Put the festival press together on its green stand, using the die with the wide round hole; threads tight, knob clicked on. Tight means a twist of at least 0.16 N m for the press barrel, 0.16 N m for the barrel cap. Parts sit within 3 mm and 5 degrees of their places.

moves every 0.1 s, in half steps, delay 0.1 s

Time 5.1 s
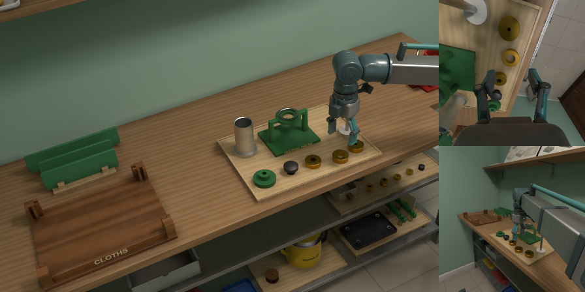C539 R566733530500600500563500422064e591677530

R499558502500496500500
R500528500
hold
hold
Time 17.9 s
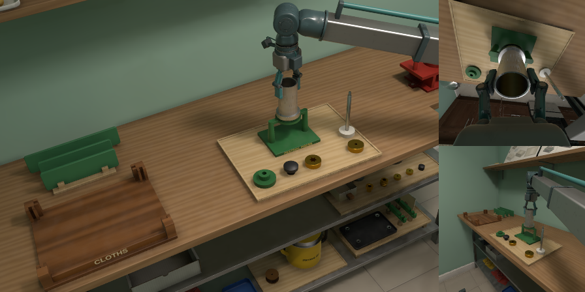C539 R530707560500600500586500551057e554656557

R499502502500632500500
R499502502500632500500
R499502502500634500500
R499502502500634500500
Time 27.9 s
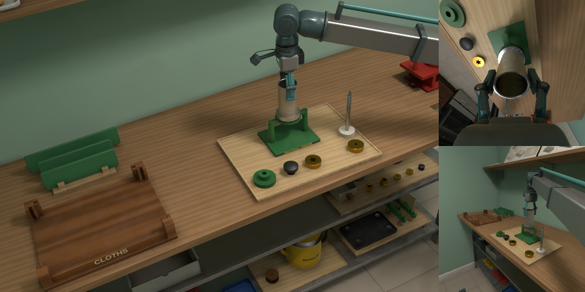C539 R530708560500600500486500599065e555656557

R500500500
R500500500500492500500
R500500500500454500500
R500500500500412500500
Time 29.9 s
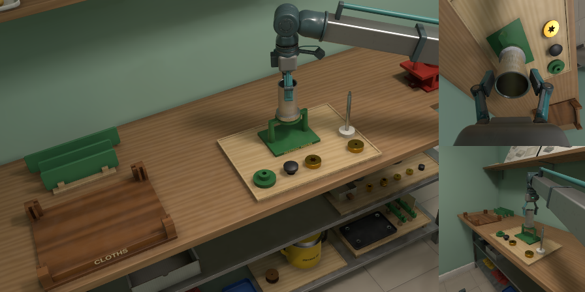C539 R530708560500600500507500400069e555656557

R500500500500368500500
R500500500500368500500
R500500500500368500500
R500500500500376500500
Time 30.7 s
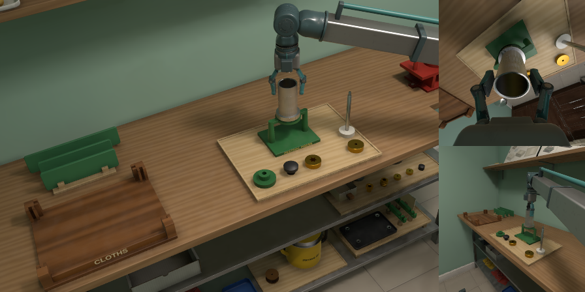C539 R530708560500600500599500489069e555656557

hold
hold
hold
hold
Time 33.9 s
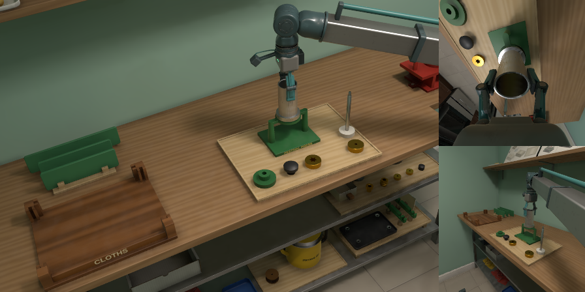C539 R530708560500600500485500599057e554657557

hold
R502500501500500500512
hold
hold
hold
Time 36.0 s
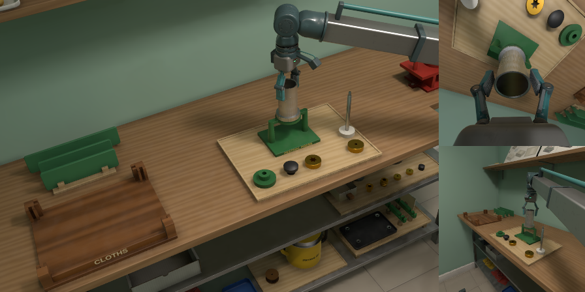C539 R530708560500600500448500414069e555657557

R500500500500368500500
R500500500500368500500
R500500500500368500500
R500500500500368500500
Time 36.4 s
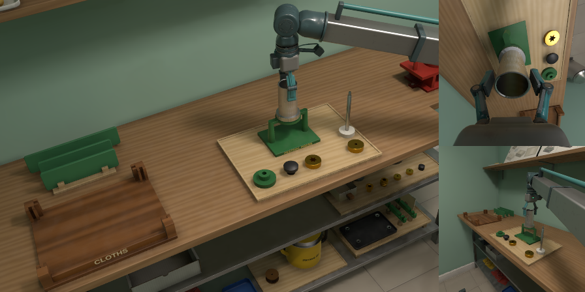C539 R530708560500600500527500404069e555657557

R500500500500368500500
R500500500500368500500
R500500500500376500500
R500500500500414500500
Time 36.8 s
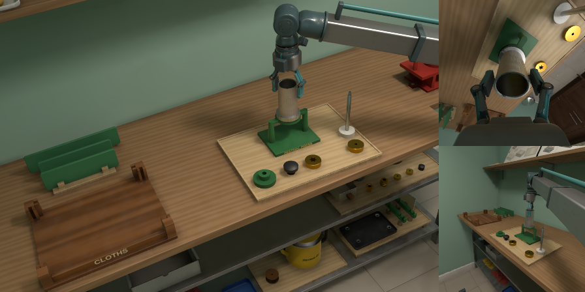C539 R530708560500600500588500453069e554657557

R500500500500456500500
hold
R500500500500496500474
hold
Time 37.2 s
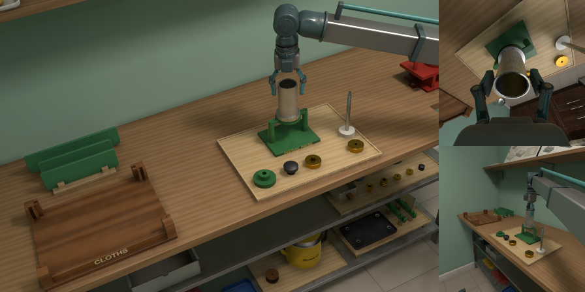C539 R530708560500600500599500490069e554657557

hold
hold
hold
R500500500
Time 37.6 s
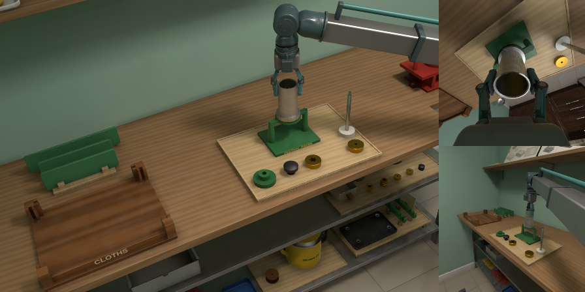C539 R530708560500600500600500490057e554657557

R500500500500508500500
R500500500500544500500
R500500500500584500500
R500502500500614500500
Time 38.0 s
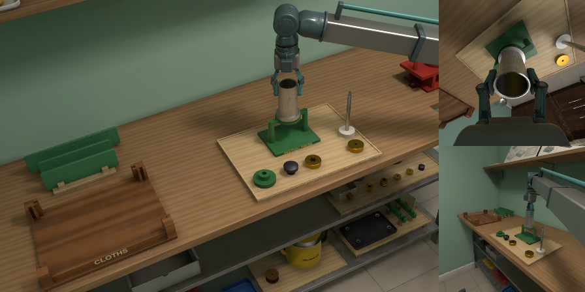C539 R530708560500600500598500482057e554657557

R500502500500624500500
R500502500500626500500
R500502500500626500500
R500502500500626500500
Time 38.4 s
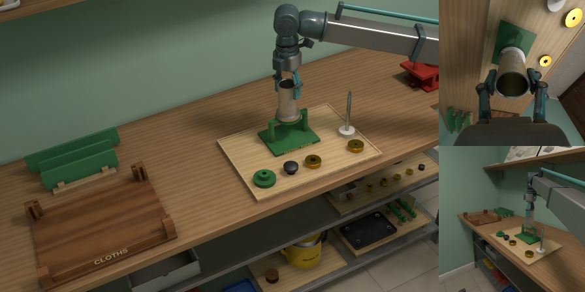C539 R530708560500600500562500422057e555657557

R499502502500626500500
R499502502500626500500
R499502502500626500500
R499502502500626500500
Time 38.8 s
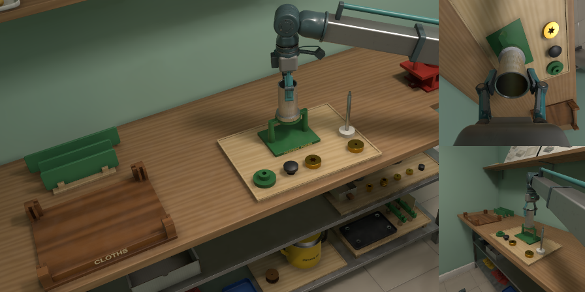C539 R531708560500600500490500401057e555657557

R499502502500626500500
R499502502500626500500
R499502502500626500500
R499502502500626500500
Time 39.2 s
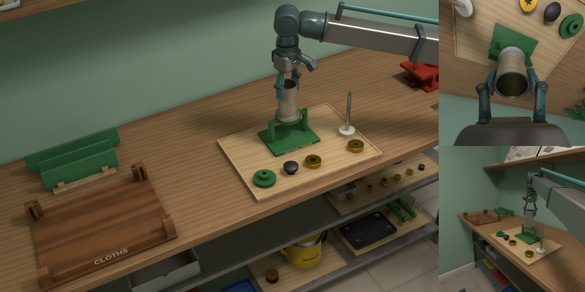C539 R530708560500600500423500436057e555657557

R499502502500626500500
R499502502500626500500
R501502503500626500500
R501502503500626500500
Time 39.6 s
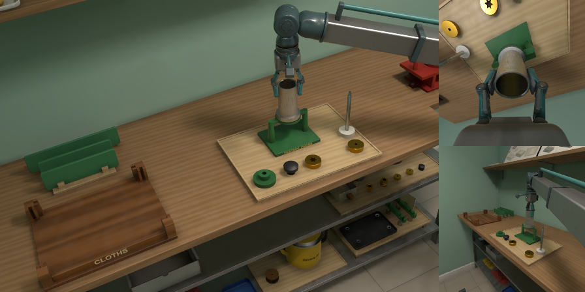C539 R530708560500600500400500508057e555657557

R501502503500626500500
R501502503500626500500
R501502503500624500500
R501500503500606500500
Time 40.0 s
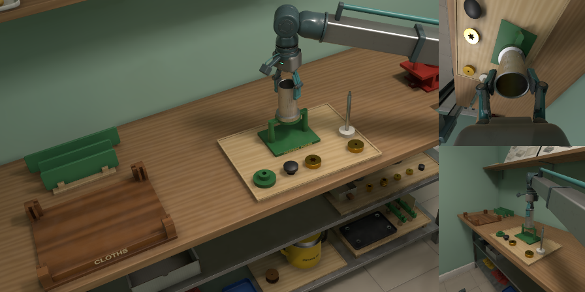C539 R530708560500600500434500575057e554657557

R501500503500584500500
R501500503500552500500
hold
R499500502
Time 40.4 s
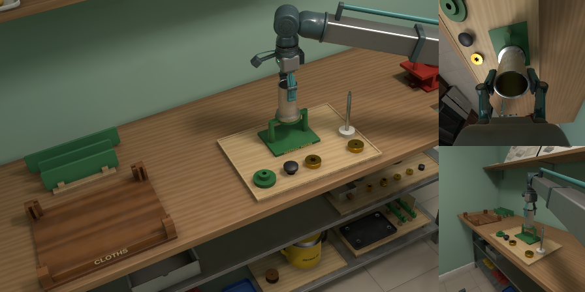C539 R530709560500600500481500598058e555657557

hold
hold
R499500502500502500518
hold
hold
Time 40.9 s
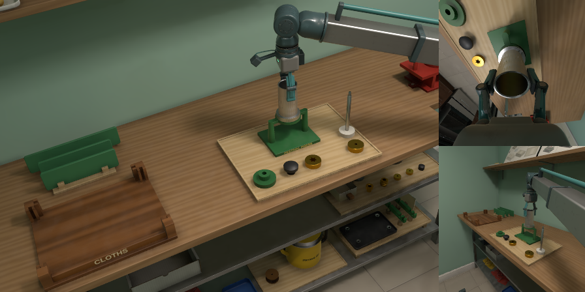C539 R530708560500600500485500599057e555657557

hold
hold
hold
hold
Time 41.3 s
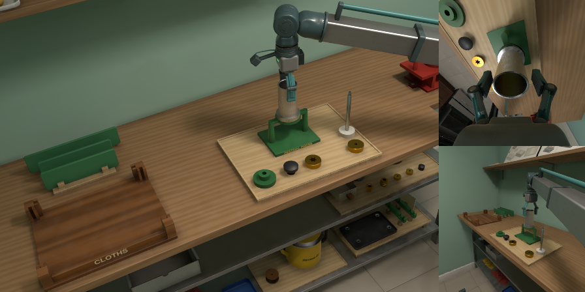C539 R530709561500600500486500599075e554657557

hold
R501480498500488500500
R503456499500472500500
R512420500500452500500
R527402501500436500464
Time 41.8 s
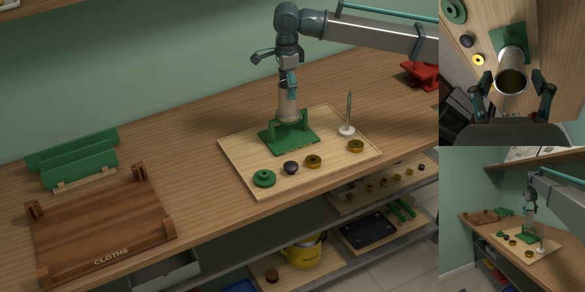C539 R530706560500600500479500598075e555654557

R562420500500426500500
R594454499500422500500
R619486499500422500500
R628502500500422500500
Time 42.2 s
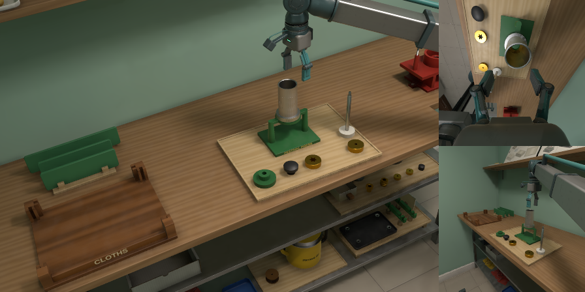C539 R540692560500600500441500581065e563642557

R628514500500422500500
R625524498500422500500
R617540498501422498500
R603556500501424498500
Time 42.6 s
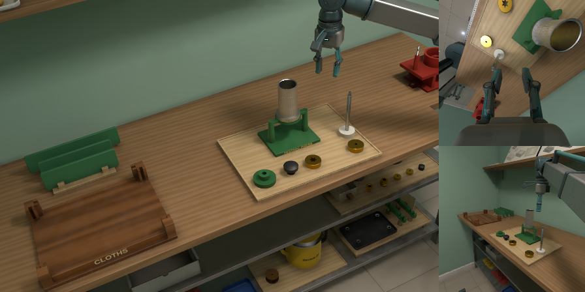C539 R562693560499600500410499544039e586644557

R571564500501436498500
R536560501498452499500
R512540500498474499500
hold
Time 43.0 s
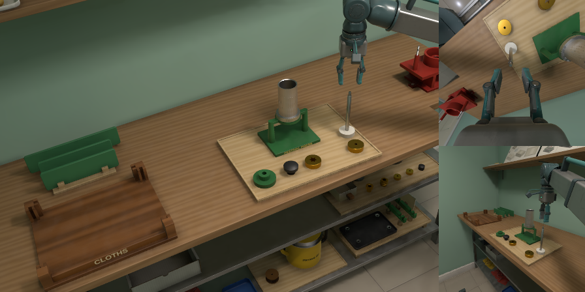C539 R577703560500600500400500505039e600654556

hold
hold
hold
R499520502
R497542501
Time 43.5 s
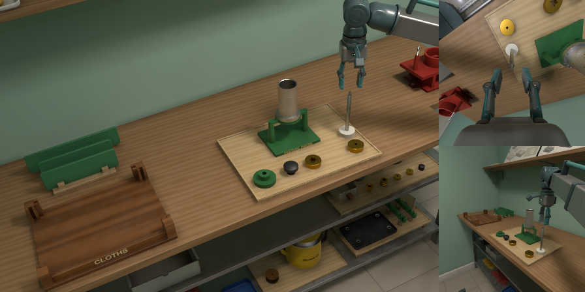C539 R577706560500600500400500500039e600656556

R498558499
R500560500
R500554500
R500550500
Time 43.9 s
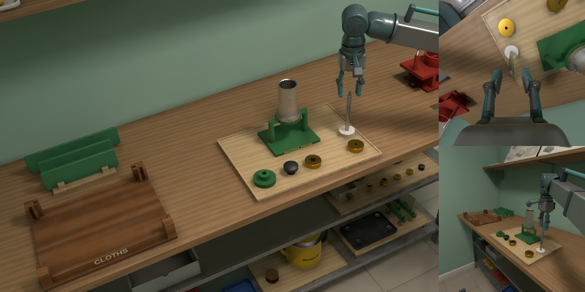C539 R577714560500600500400500500039e600663556

R500540500
R500530500
R500520500
R500512500
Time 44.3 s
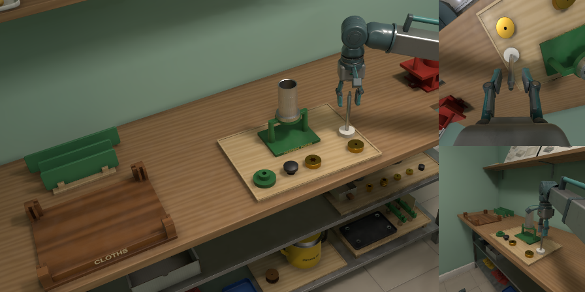C539 R577722560500600500400500500039e601670556

hold
hold
R500500500500498500460
hold
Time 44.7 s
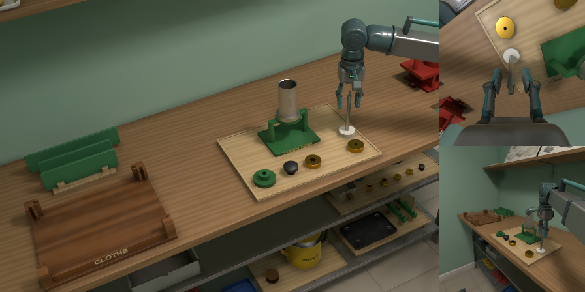C539 R577724560500600500400500500039e601671556

hold
hold
hold
hold
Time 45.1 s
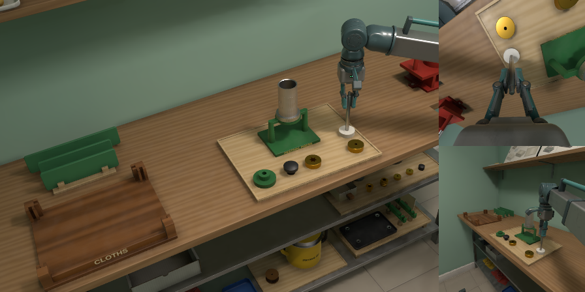C539 R577724560500600500400500499011e601671556

hold
hold
R500480500500490500500
R500454500500480500500
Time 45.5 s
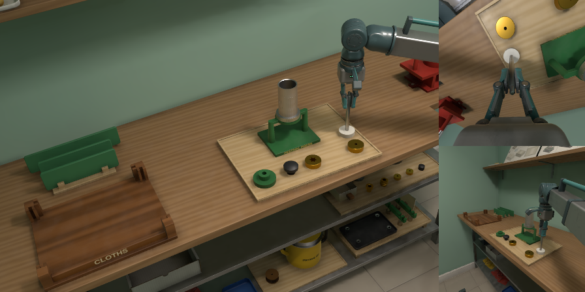C539 R577724560500600500400500499011e601671556

R500418500500462500500
R500392500500450500500
R497376501500442500500
R493372501500440500500
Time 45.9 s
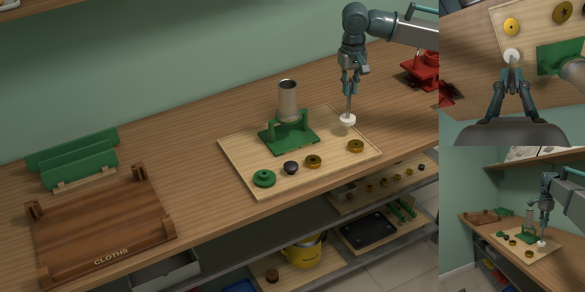C539 R576709560500600500403500475011e600661556

R482374499500438500500
R470376500500438500500
R453384499500438500500
R438392500500440500500
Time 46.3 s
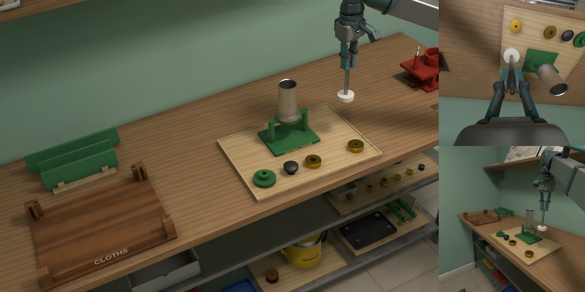C539 R573686560500600500419500441011e597641557

R418406500500440500500
R403420501502440501500
R390438501502438501500
R382456499500438500500
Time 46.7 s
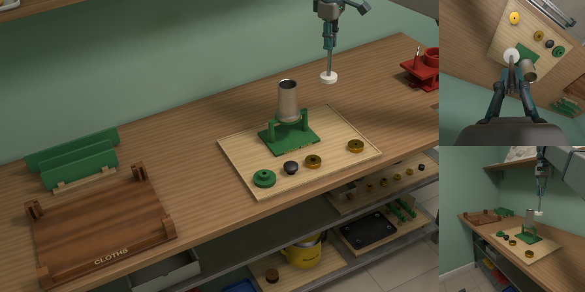C539 R558670560500600500447500415011e583625557

R376474498500438500500
R377488499500442500500
R404504500500452500500
R436516501499464502500
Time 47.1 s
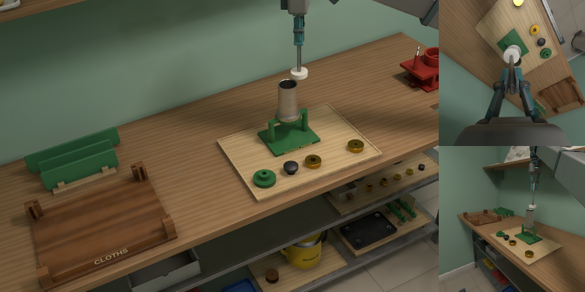C539 R536665560501600500481500402011e561618557

R468518500499478502500
hold
hold
hold
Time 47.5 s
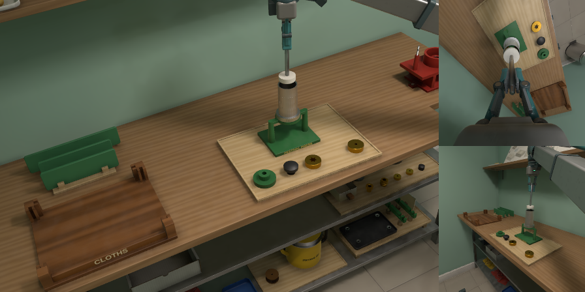C539 R530668560500600500494500400011e553620557

R500510500
R501522498
R501526498
R500520500
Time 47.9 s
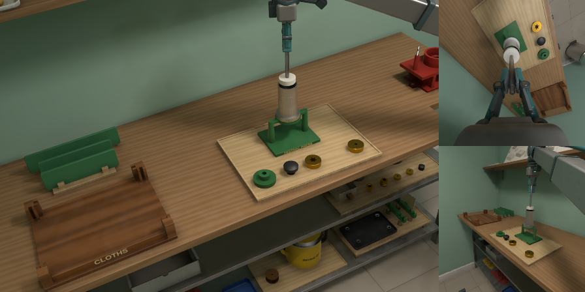C539 R530670560500600500494500400011e553622557

R502512501
R502508501
hold
hold
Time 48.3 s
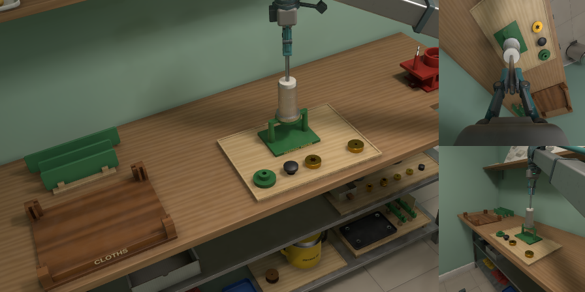C539 R531673560500600500494500400011e554625557

hold
R500530500
R500562500
R500588500
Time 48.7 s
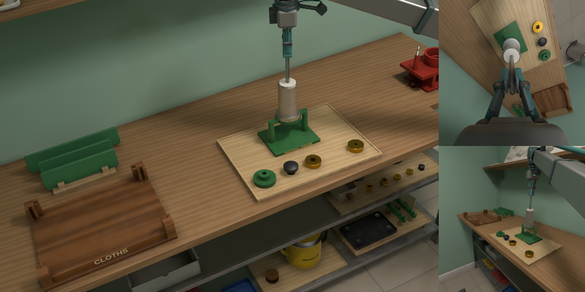C539 R531676560500600500494500400011e554626557

R500588500
R500574500
R500556500
R500538500
